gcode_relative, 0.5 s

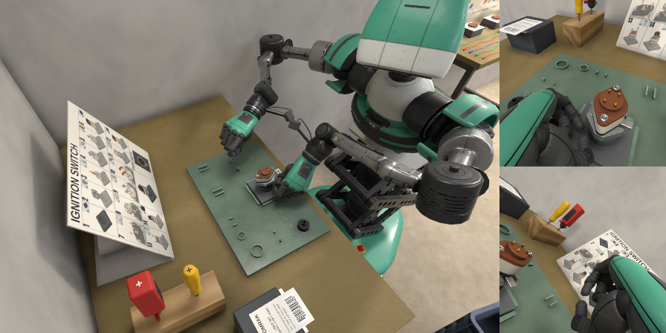R 590 -122 105, 53 15 -84, 70 47 53, 1, tips 18 35 106, 18 59 108, 6 44 74, -10 40 66, -21 39 59. L 509 -4 35, 36 -44 -82, -71 -70 6, 0, tips 18 -36 106, 18 -59 108, 6 -44 74, -10 -40 66, -21 -39 59. Base. Camera 853 441 745, -33 -58 -74, -87 49 0

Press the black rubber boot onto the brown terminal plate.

T1 G91 G1 X3.8 Y-3.4 Z3.5 A-1.5 B-3.3 C1.6 S0.3
T2 G91 G1 X1.9 Y-4.2 Z-1.0 A0.2 B0.0 C2.7 S0.1
